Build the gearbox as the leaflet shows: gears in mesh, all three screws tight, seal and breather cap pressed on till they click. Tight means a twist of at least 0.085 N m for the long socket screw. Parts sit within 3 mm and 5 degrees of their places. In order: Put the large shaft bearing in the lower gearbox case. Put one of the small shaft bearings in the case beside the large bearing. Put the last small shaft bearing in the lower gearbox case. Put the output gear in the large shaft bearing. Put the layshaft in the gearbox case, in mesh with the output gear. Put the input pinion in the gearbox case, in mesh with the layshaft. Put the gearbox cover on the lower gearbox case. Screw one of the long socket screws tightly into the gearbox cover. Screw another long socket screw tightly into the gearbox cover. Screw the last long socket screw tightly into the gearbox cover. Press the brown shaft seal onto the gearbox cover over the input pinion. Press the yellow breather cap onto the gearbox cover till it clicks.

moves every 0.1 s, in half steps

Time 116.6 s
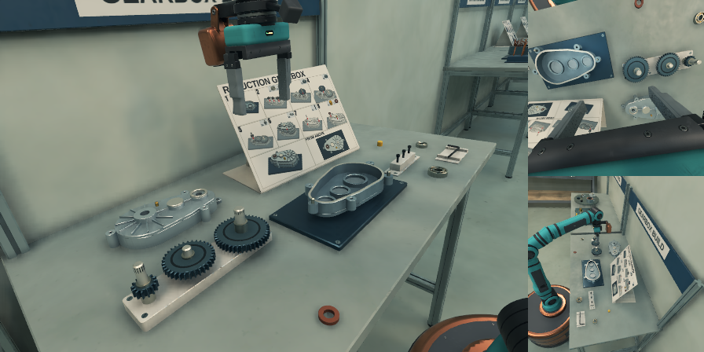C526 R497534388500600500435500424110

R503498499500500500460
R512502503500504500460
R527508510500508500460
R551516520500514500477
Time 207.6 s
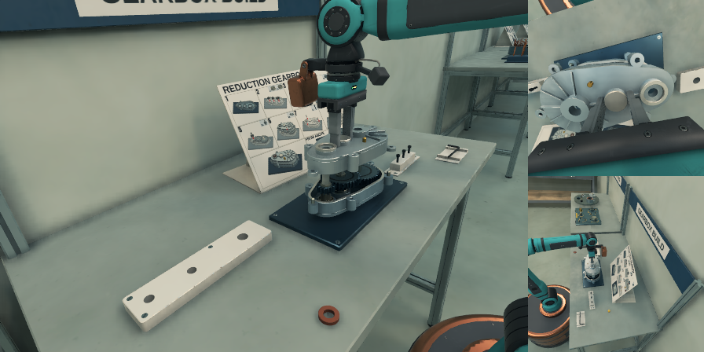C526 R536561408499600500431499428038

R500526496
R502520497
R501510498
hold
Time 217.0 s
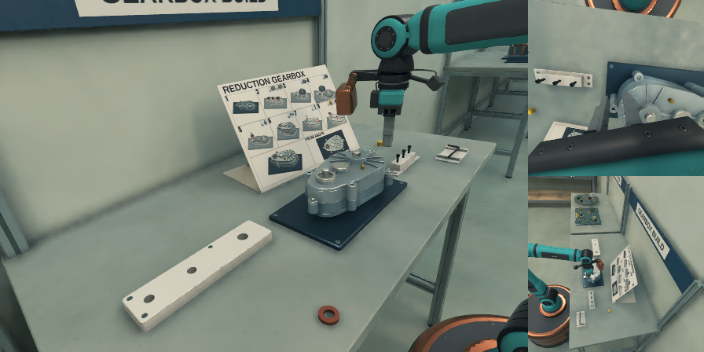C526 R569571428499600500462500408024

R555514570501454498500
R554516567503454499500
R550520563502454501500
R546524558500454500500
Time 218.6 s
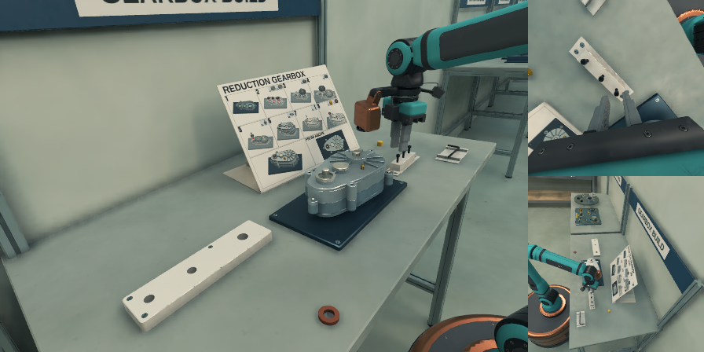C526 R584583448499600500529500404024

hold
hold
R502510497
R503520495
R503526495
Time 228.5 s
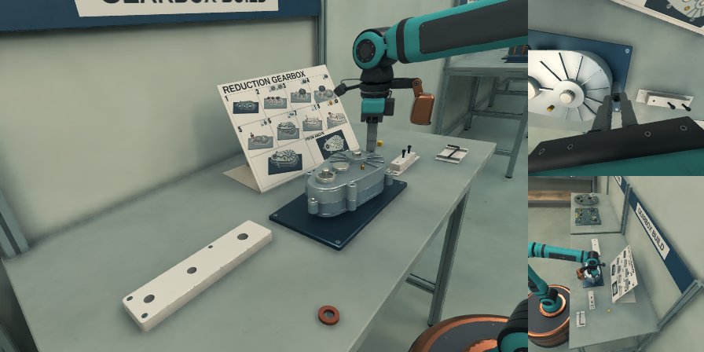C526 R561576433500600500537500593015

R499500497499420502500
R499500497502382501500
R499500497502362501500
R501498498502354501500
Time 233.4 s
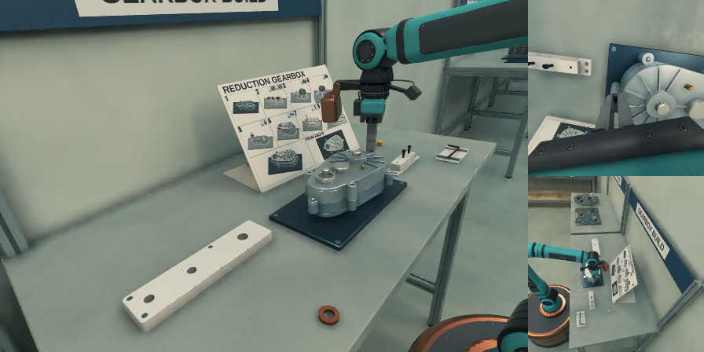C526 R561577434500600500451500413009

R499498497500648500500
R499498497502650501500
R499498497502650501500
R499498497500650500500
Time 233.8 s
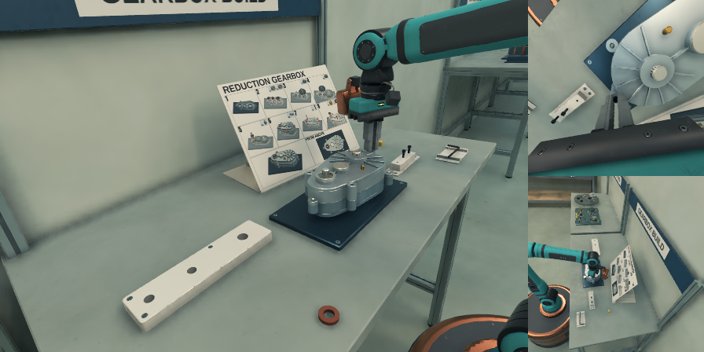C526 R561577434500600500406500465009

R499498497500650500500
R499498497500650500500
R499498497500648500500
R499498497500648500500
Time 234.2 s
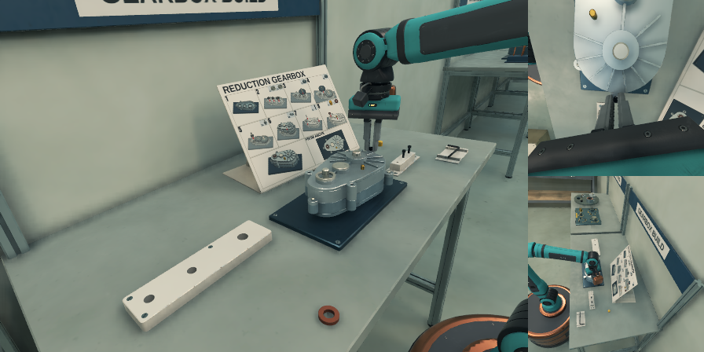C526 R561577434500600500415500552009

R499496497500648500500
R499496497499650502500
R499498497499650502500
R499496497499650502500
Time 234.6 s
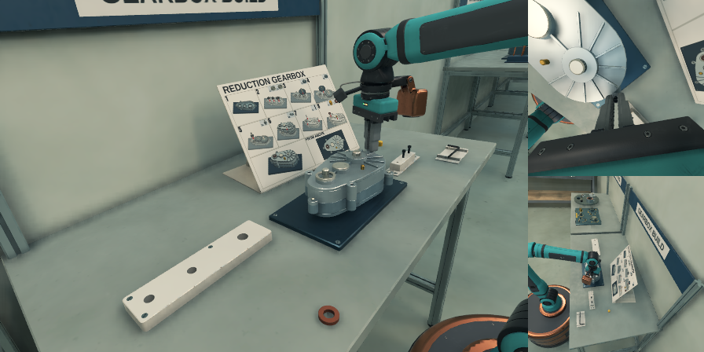C526 R561577434500600500479500598009

R499496497500646500500
R499496497500612500500
R499496497500568500500
R499496497499530502500
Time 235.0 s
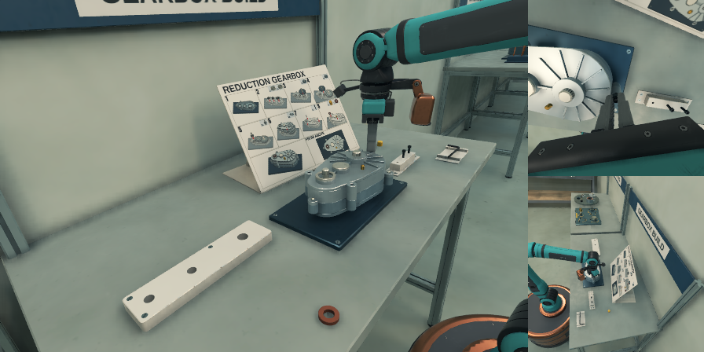C526 R561577434500600500535500594009

hold
hold
hold
R499496497500500500515
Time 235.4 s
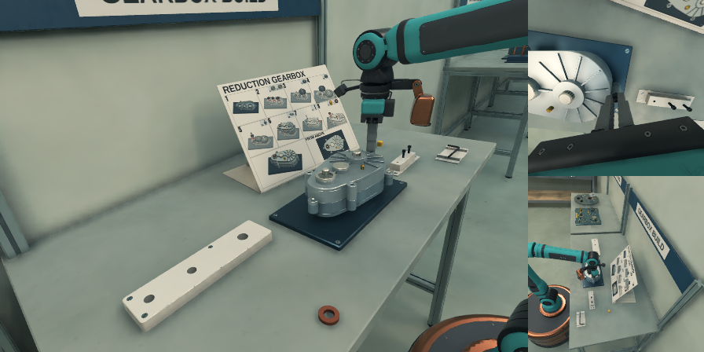C526 R561577434500600500538500592009

R499496497500500500507
hold
hold
R501498498500496500500
R501498498500462500500
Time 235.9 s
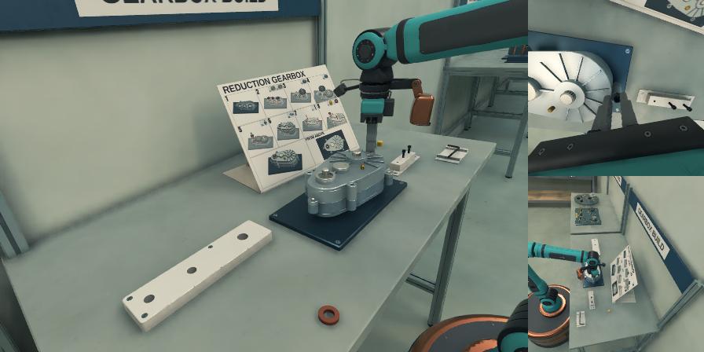C526 R561576433500600500538500593016

R501498498500420500500
R501498498500380500500
R501498498500360500500
R501498498500354500500
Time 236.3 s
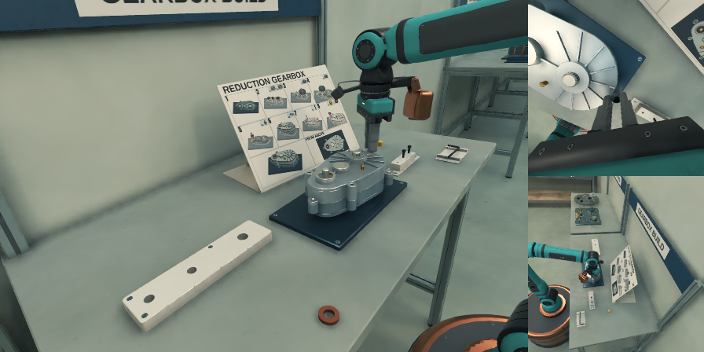C526 R561576433500600500488500599016

R501498498502352501500
R501498498502352501500
R503498499502350501500
R503498499500350500500
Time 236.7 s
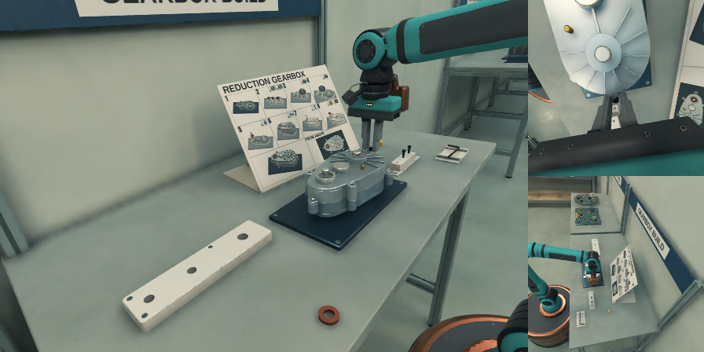C526 R561576433500600500420500561016

R503498499500350500500
R501498498500350500500
R501498498500350500500
R501498498500350500500
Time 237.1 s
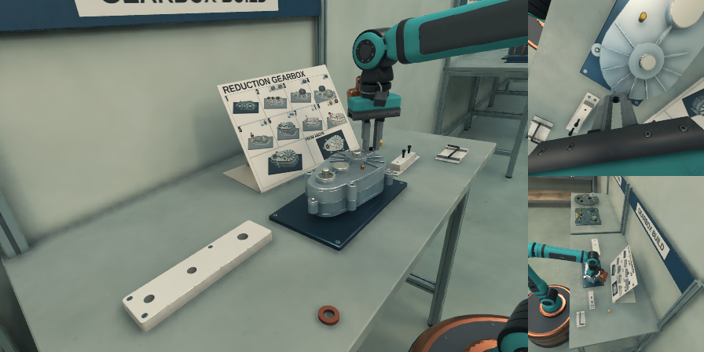C526 R561576433500600500401500484016

R501498498500352500500
R501498498500352500500
R501498498499352502500
R501498498499350502500
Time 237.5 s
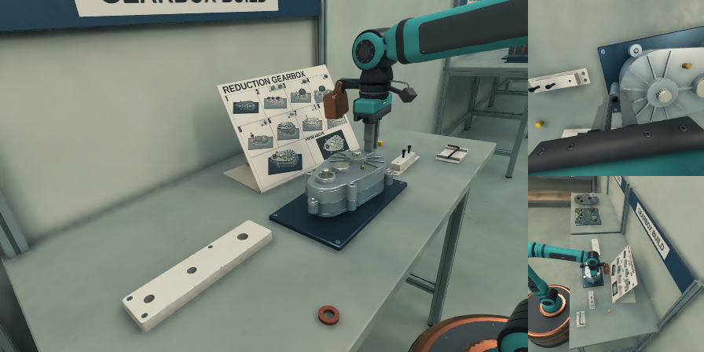C526 R561576433500600500443500418016

R503498499499350502500
R501498498500350500500
R501498498500352500500
R501498498500352500500
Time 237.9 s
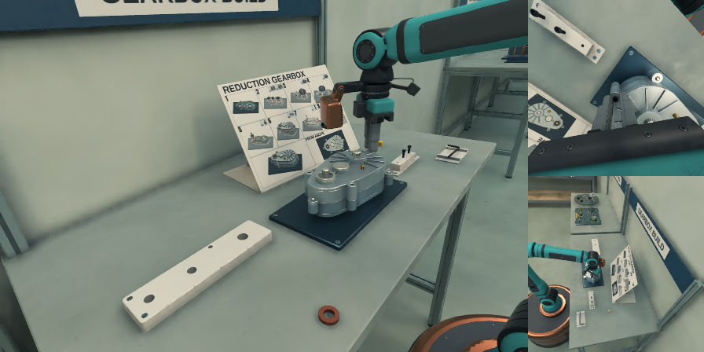C526 R561576433500600500520500402016

R500498500500352500500
R502496501500350500500
R501496498500350500500
R501498498500350500500
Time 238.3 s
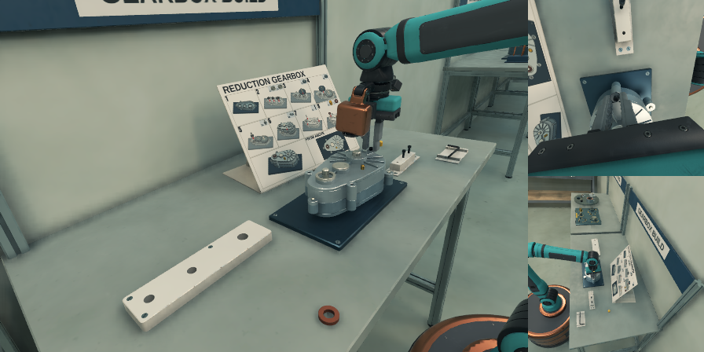C526 R561576433500600500584500446016

R501498498500354500500
R501498498500386500500
hold
R501498498500470500500
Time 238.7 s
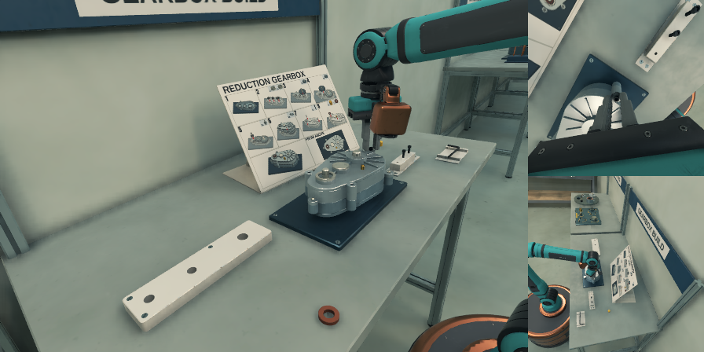C526 R561576433500600500600500510016

hold
hold
hold
R503498499500500500485
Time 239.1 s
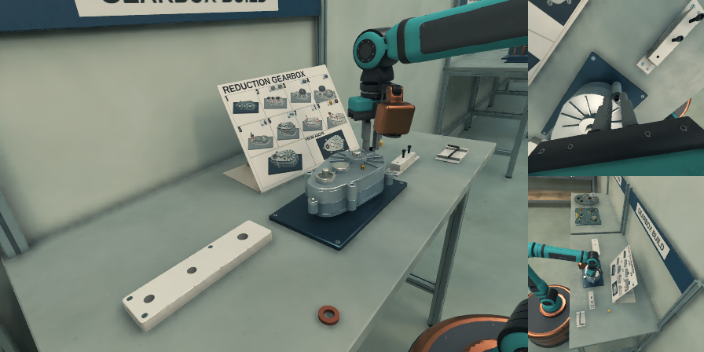C526 R561576433500600500599500514016

hold
hold
hold
R500498500500504500500
R500498500500536500500
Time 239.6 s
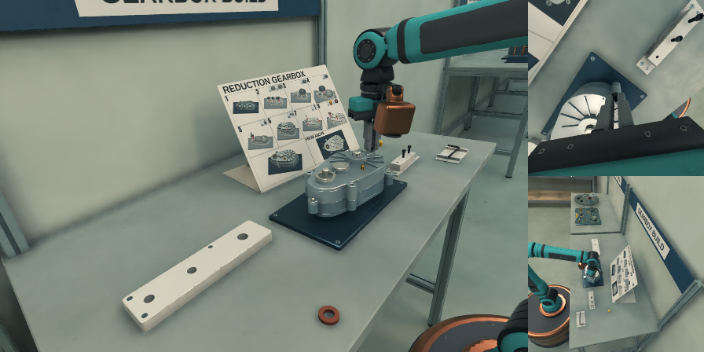C526 R561576433500600500599500513008

R500498500500580500500
R500498500500618500500
R500498500500640500500
R500498500502648501500
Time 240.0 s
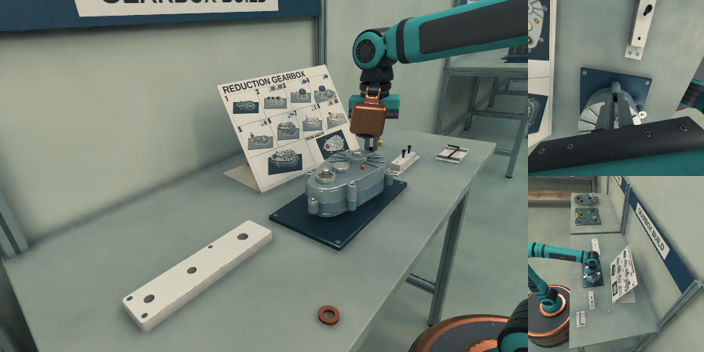C526 R561576433500600500589500455008

R501498498502650501500
R501498498502650501500
R501498498502650501500
R501498498502650501500
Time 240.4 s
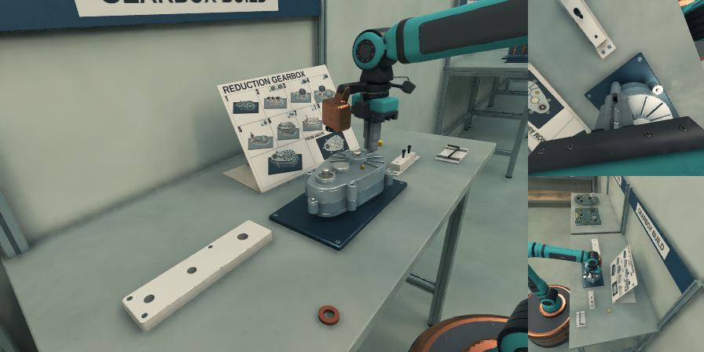C526 R561576433500600500529500404008

R501498498502648501500
R501498498500648500500
R501498498500648500500
R501498498500650500500
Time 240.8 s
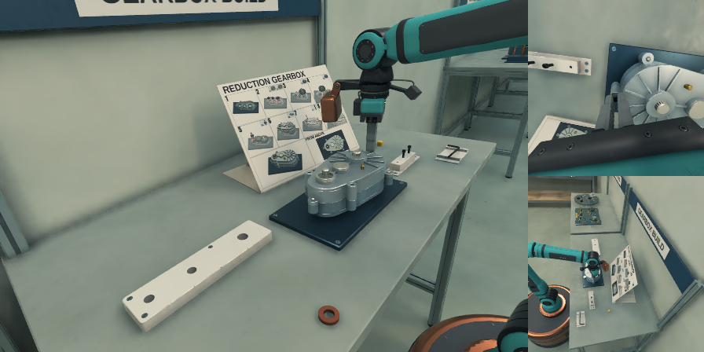C526 R561576434500600500452500412008

R501498498500650500500
R502498497500650500500
R500498496500650500500
R500498496500650500500
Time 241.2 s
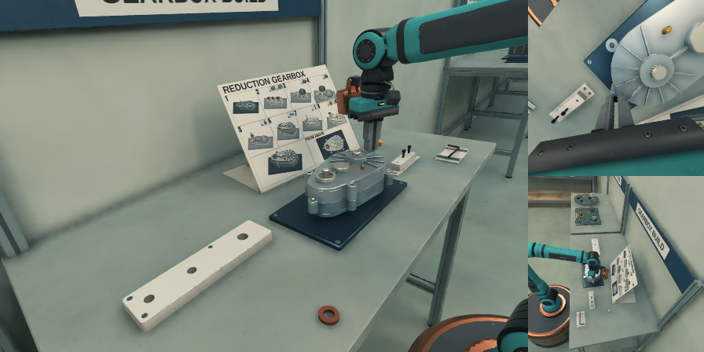C526 R561576434500600500403500475008

R500498496500648500500
R500498496500648500500
R500498496500648500500
R499498497500650500500
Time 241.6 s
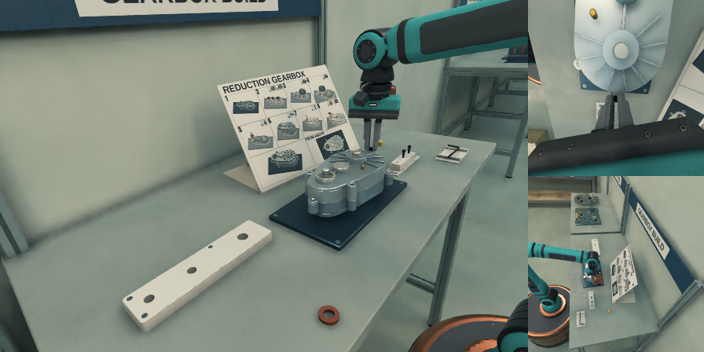C526 R561577434500600501415500552008

R499498497499650502500
R499498497499650502500
R499498497499650502500
R499498497499648502500
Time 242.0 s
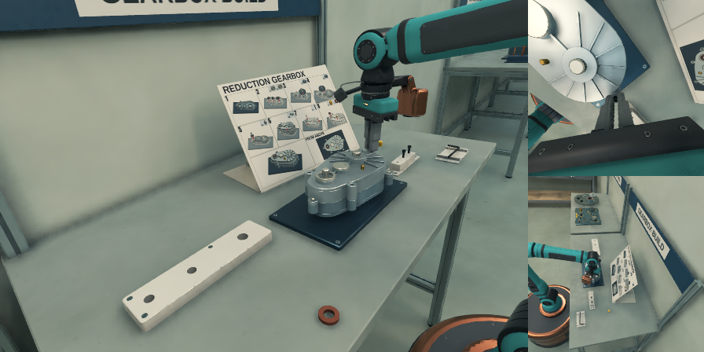C526 R561577434500600501479499598008

R498498496499646502500
R499498497499612502500
R499498497499570502500
hold
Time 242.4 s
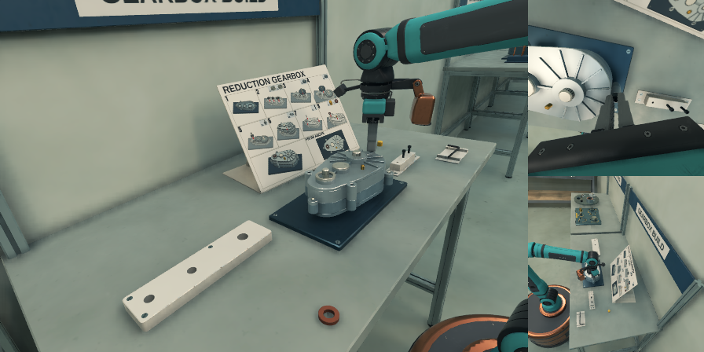C526 R561577434500600501536499593008

hold
hold
hold
R498498499500498500514
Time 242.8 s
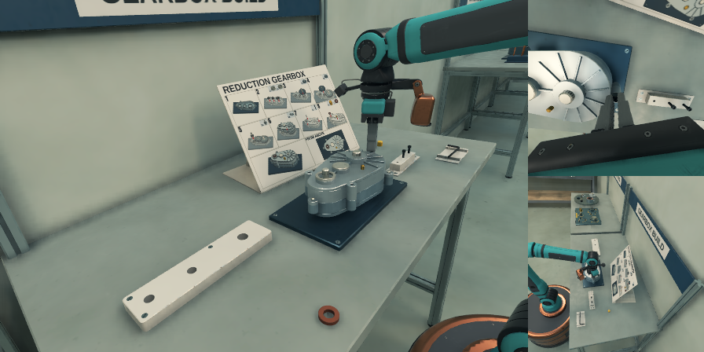C526 R561577433500600501538499592009

R498498499500498500507
R498498499500496500500
R501498498500464500500
R501498498500420500500
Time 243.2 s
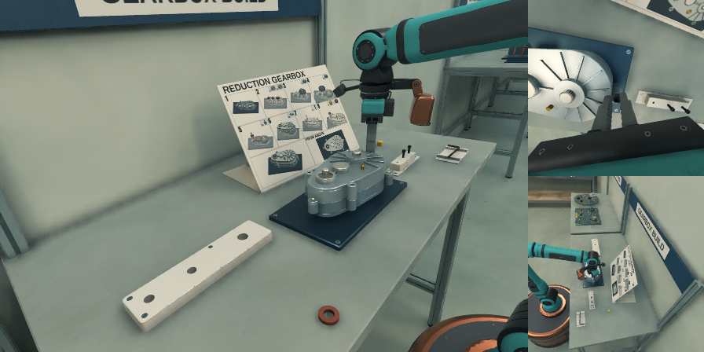C526 R561577433500600501530499595015

R501498498500380500500
R501498498500360500500
R501496498500354500500
R501496498500352500500
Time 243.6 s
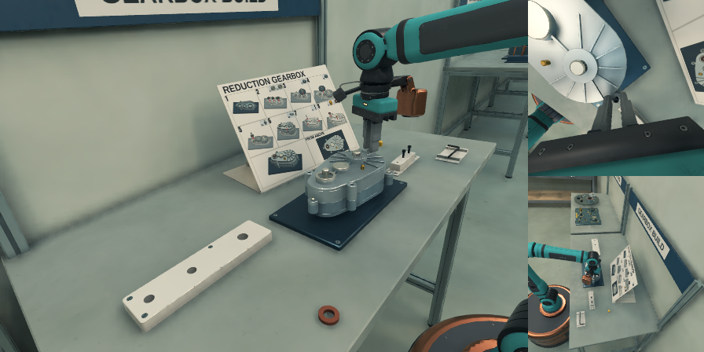C526 R560576433500600500459500591015

R501498498500350500500
R501498498500350500500
R501498498500350500500
R501498498502352501500
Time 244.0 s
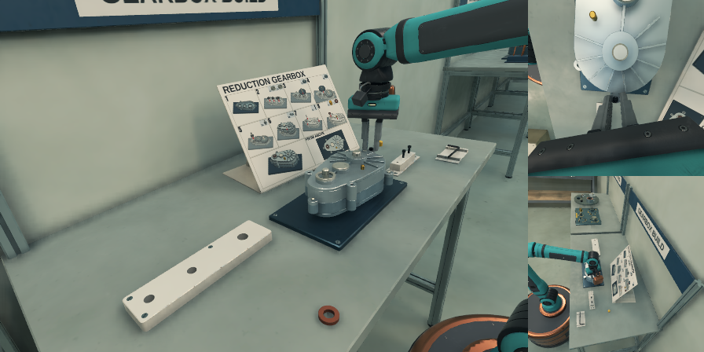C526 R560576434500600500406500534015

R502498497502352501500
R504498498502350501500
R503498499500350500500
R501498498500350500500
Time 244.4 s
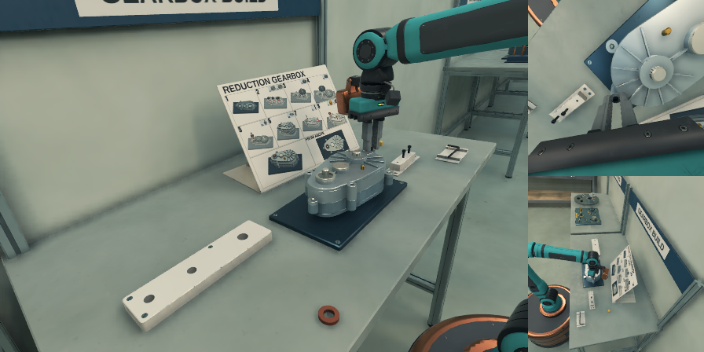C526 R561576433500600500410500456015

R500498500500352500500
R501498498500352500500
R501498498500350500500
R501498498500350500500
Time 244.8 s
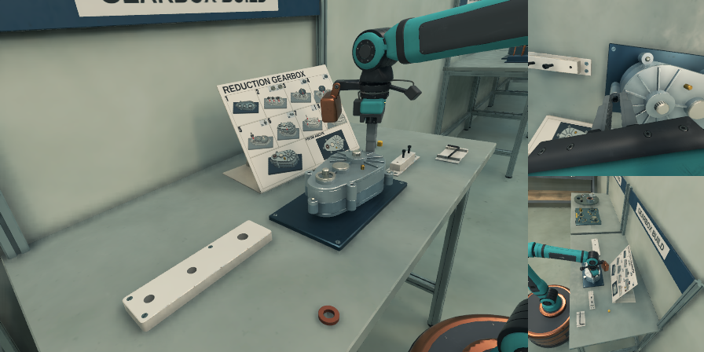C526 R560576433500600500470500405015

R501498498500350500500
R503498499500352500500
R503498499500352500500
R503498499500350500500
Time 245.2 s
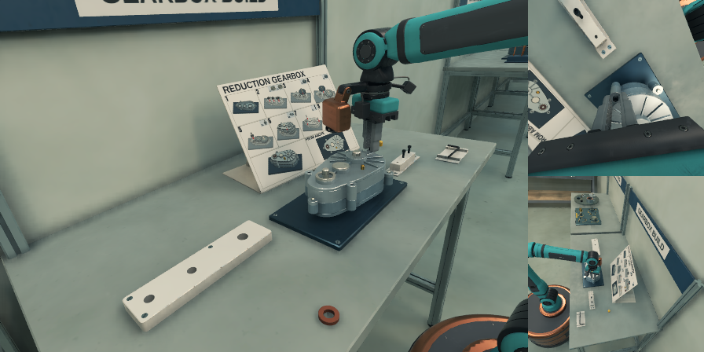C526 R561576433500600501548501412015

R501498498500350500500
R501498498500350500500
R500498500498352499500
R500498500498354499500
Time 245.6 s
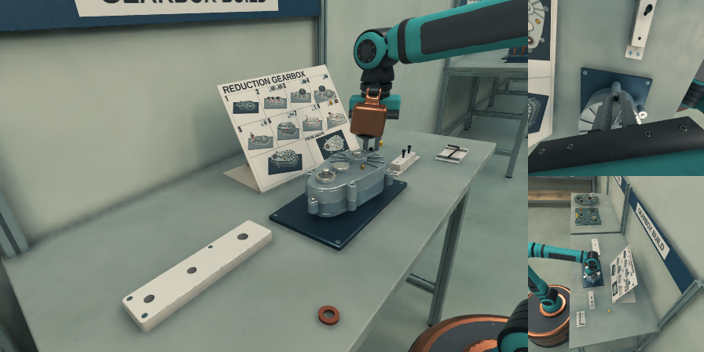C526 R561576433500600501593501464015

R500498500500386500500
R501498498500430500500
hold
hold
